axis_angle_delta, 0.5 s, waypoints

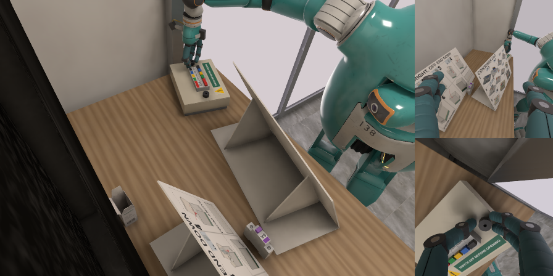R 97 -641 76, 1 1 -100, -98 -20 -1, 22, tips 0 -21 145, 12 17 145, -12 21 146. L 452 117 413, -9 -91 -40, -100 10 0, 126, tips 0 75 145, 12 -74 147, -12 -74 147. Base. Camera 818 -150 739, -55 -30 -78, -55 83 7

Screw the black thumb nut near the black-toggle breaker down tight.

right position: 0.1 0.0 0.6; rotation: -0.02 -0.02 1.00 15.0; gripper: 2.5; thumb: 0.0 0.0 0.0; index: 0.0 0.3 0.1; middle: 0.0 0.1 0.0
left position: 0.0 0.0 0.0
base: 0.0 0.0 0.0
